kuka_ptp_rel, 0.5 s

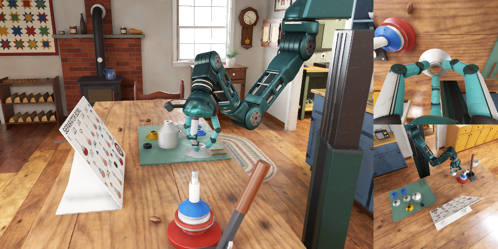R joints -46 42 102 22 -108 160, 398 381 196, 0 -1 -100, -19 -98 1, 32, tips 0 -24 151, 21 12 151, -21 12 151. Torso joints 780. Base. Camera 299 1207 525, 16 -94 -31, -99 -17 0

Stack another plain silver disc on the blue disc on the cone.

PTP_REL {A1 -8.18, A2 15.77, A3 -28.04, A4 -1.55, A5 11.52, A6 -4.42}
GRIP(17.0)
